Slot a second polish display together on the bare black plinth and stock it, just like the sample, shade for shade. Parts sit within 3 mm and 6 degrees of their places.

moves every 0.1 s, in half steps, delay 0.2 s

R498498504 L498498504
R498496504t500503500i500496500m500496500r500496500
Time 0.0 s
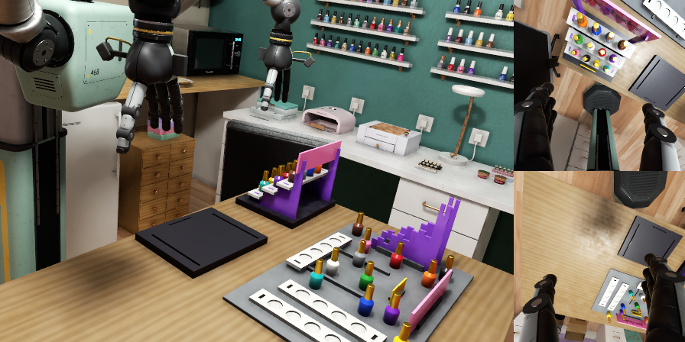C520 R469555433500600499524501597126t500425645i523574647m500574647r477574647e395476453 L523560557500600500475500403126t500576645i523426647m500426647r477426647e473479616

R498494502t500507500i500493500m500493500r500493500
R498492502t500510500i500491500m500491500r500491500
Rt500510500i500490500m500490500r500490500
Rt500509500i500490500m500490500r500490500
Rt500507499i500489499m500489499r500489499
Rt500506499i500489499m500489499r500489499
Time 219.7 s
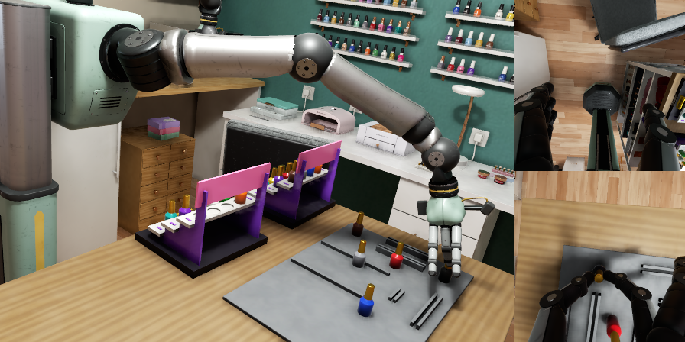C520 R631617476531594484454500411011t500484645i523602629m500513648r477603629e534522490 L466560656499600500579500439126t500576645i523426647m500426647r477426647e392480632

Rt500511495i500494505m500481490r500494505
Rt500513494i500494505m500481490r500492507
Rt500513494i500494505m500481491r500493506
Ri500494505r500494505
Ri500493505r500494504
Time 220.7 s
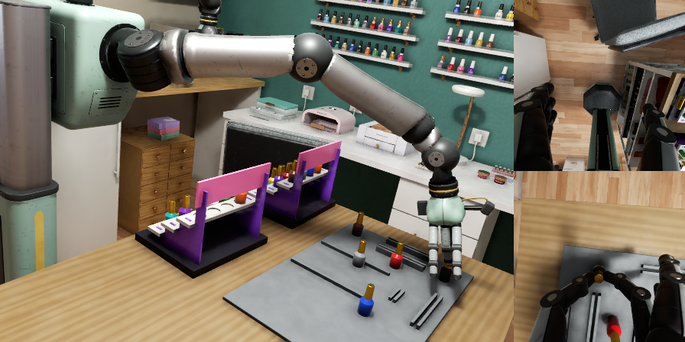C520 R631616476530594484454500411008t500485644i523589640m500511647r477588640e534521490 L466560656499600500579500439126t500576645i523426647m500426647r477426647e392480632

R462416528500524500500i500499500
R444406544502538500500i500499500r500499500
R429414554500548500500i500498501r500501499e478436512
R416426559500556502500i500496502r500500499
R408434562500562502500i500496502r500498501
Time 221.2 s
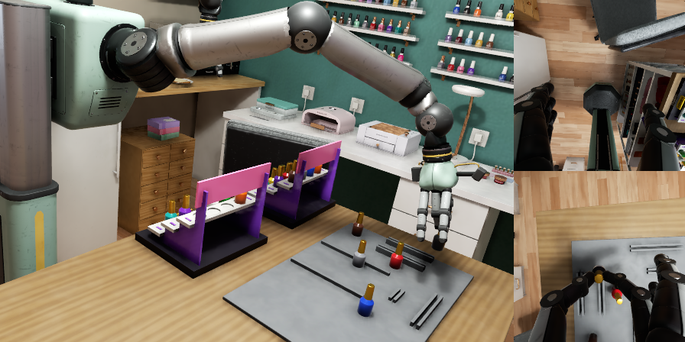C520 R621596485527594478433502426008t500485644i523584642m500511647r477583643e528504488 L466560656499600500579500439126t500576645i523426647m500426647r477426647e392480632

R402440559500566502500
R399446554500568502500i500497501r500496502
R395450552502570502500e479452542
R394456546502572502500e472446547
R393460540500572502500e471452537
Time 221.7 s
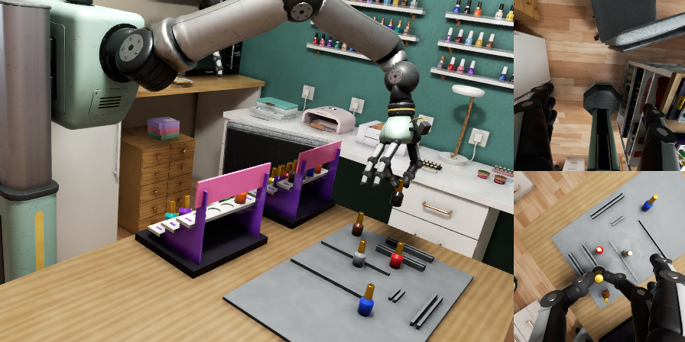C520 R595581499510594467403502477008t500485644i523579645m500511647r477580644e522490493 L466560656499600500579501439126t500576645i523426647m500426647r477426647e392480632

R391464533500570502500i500499500r500498500e471458523
R390468527502570502500e467458508
R389472519502570504500e467464492
R385474515502572504500e467470474
R386478511502570502500e463474459
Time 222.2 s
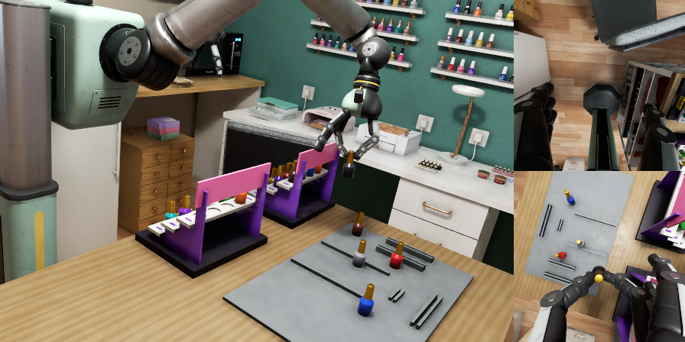C520 R565572507488594469409502541008t500485644i523578645m500511647r477577645e512477494 L466560656499600500579500439126t500576645i523426647m500426647r477426647e393480632

R385482502500570502500e458480443
R382486496500572502500e454486426
R382490492502570504500e450500409
R379496486502568504500e441510400
R382506480500568502500e439526390
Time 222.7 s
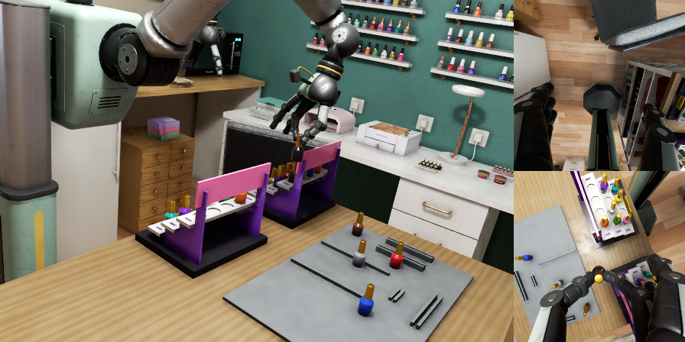C520 R534567507472595484454501589008t500485644i523578645m500511647r477577645e498473473 L466560656499600500579500439126t500576645i523426647m500426647r477426647e393480632

R386518476500566502500e441546384
R406530479500552504500
R441536487500532502500
R470530494500516502500
R488514501
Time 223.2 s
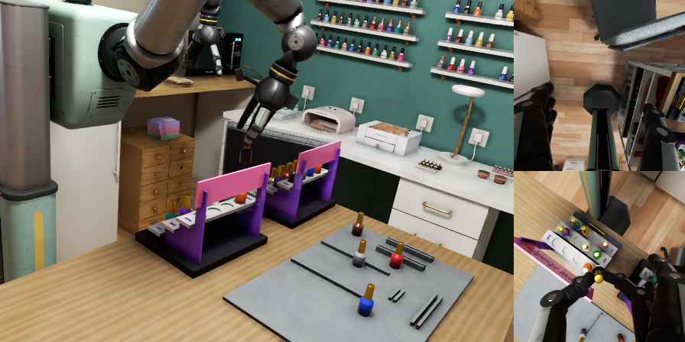C520 R509574501468595500503501600008t500485644i523578645m500511647r477577645e484483447 L466560655499600500579500439126t500576645i523426647m500426647r477426647e393480632

hold
hold
hold
hold
hold
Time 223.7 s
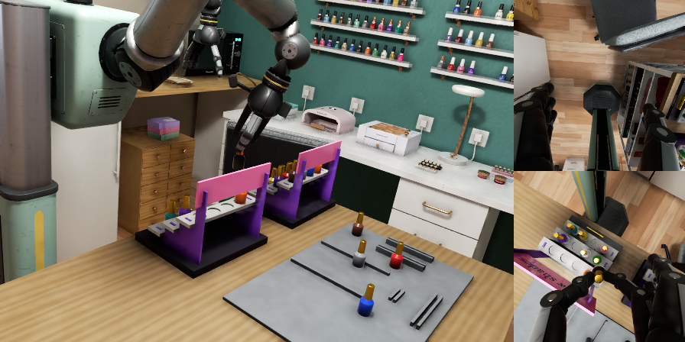C520 R508576502467594501506501600008t500485644i523578645m500511647r477577645e483484445 L466560656499600500579500439126t500576645i523426647m500426647r477426647e393480632

R498500498
hold
hold
hold
B497503500
B488512500
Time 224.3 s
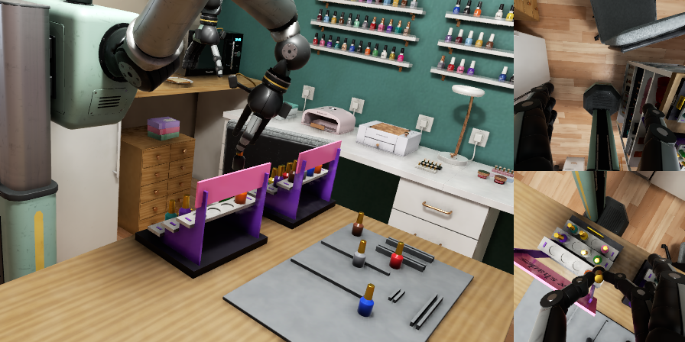C520 R508576501467594501506501600008t500485644i523578645m500511647r477577645e483484445 L466560656499600500579500439126t500576645i523426647m500426647r477426647e393480632

B478522500
B471529501
R484492498 B471529501
B478523500
B490511500
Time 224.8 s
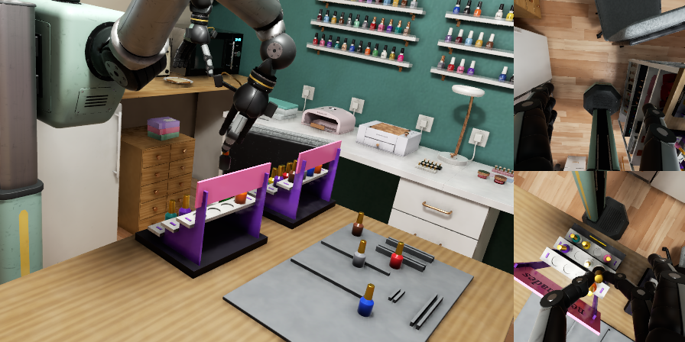C520 R493576499467594501505501600008t500485644i523578645m500511647r477577645e467484443 L451560654499600500579500439126t500576645i523426647m500426647r477426647e376479631

hold
hold
hold
hold
hold
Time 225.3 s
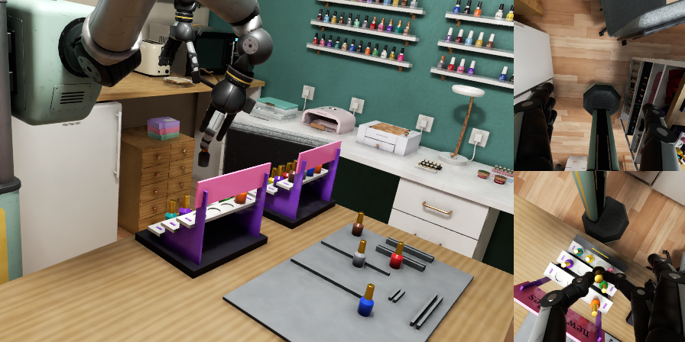C520 R490577499466594501505501600008t500485644i523578645m500511647r477577645e465484443 L448561654499600500579501439126t500576645i523426647m500426647r477426647e374480630

hold
hold
hold
hold
R496508500
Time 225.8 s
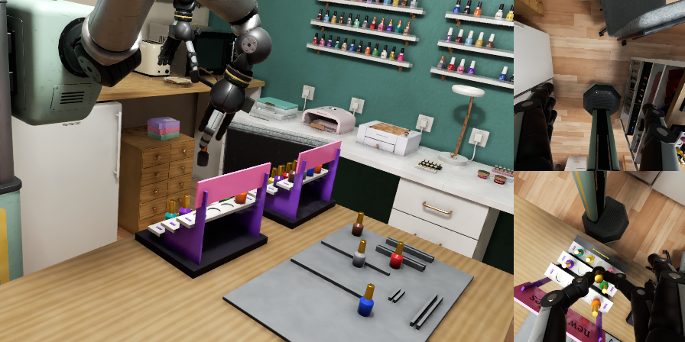C520 R488576499467594501505501600008t500485644i523578645m500511647r477577645e464484443 L445560653499600500579500439126t500576645i523426647m500426647r477426647e373480630

R492524499
R494554499
R498584500500502500500
R500598500
R498594500
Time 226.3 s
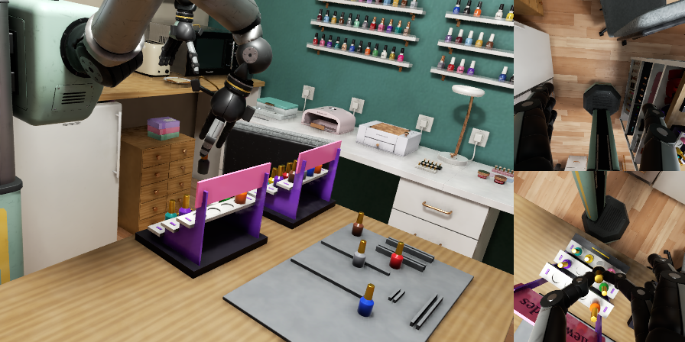C520 R488585499467594501506501600008t500485644i523578645m500511647r477577645e470490442 L446560653499600500579500439126t500576645i523426647m500426647r477426647e373480630

R496574500
R494548499
R494524499
hold
hold
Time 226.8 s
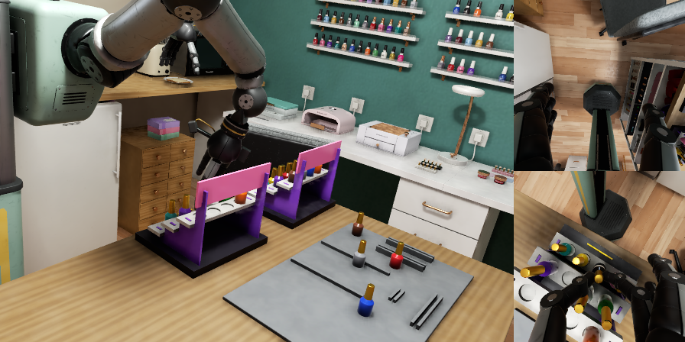C520 R488606499466594501506501600008t500485644i523578645m500511647r477577645e479498443 L446560653499600500579500439126t500576645i523426647m500426647r477426647e373480630

hold
R498500500
R498504498504502498500
R496508498506504499500
R496508498504502498500
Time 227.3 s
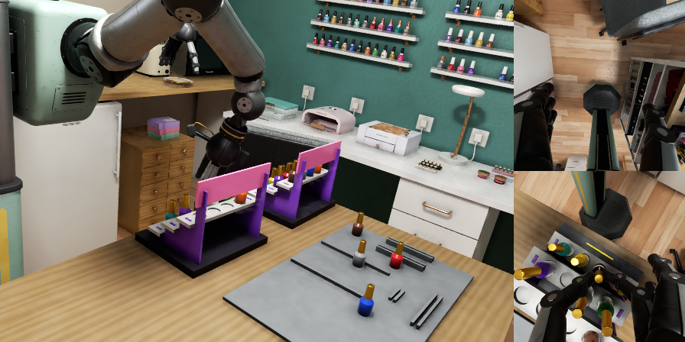C520 R488606499466594502506500600008t500485644i523578645m500511647r477577645e479498443 L446560653499600500579500439126t500576645i523426647m500426647r477426647e373480630

R496506500
R498506500
R498506500
hold
R496498500
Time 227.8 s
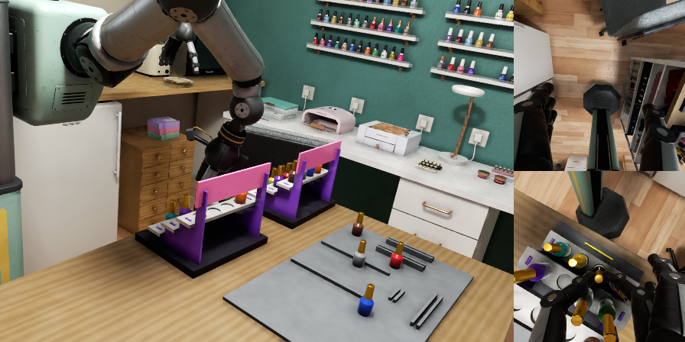C520 R488609499467594505508498600008t500486644i523578645m500511647r477577645e478499442 L446560653499600500579500439126t500576645i523426647m500426647r477426647e373480630

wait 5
Rt500511496m500483493
Rt500504498m500493497
Rt500499500m500499500
Rm500501500
Rt500499500
Rm500501500
Rt500498500i500503499m500502500r500503499
Rt500494500i500508496m500507499r500508496
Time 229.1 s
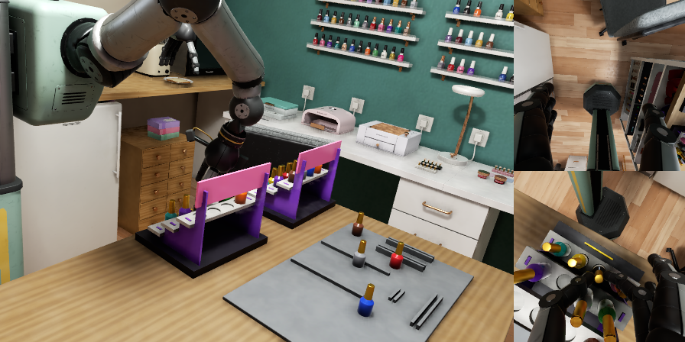C520 R488609499467594505508498600013t500483645i523578645m500514647r477577645e478499442 L446560653499600500579500439126t500576645i523426647m500426647r477426647e373480630

Rt500494500i500516491r500513493
Rt500496500i500516490m500504500r500514492
Rt500499500i500515490r500516490
R498482500i500510493r500512492
R500458502500498500500i500506495r500508494
R511432507500492500500i500503497
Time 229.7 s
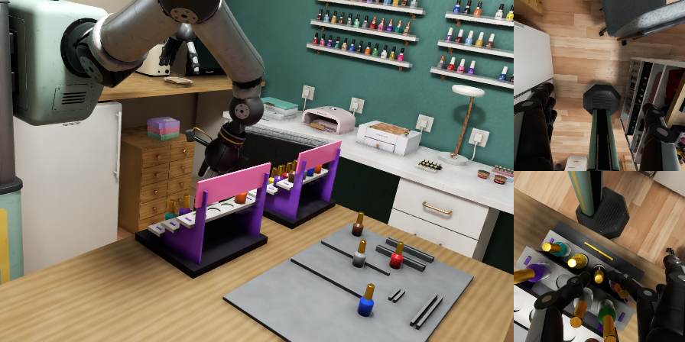C520 R488609499467594505508498600024t500478645i523597633m500520647r477597634e478498442 L446560653499600500579500439126t500576645i523426647m500426647r477426647e373480630

R527414513500482500500r500502498
R554416521500468500500i500502498
R577428527500456500500i500502498e554472569
R589448531500448502500r500502498e564466592
R593466527500444502500e560464606
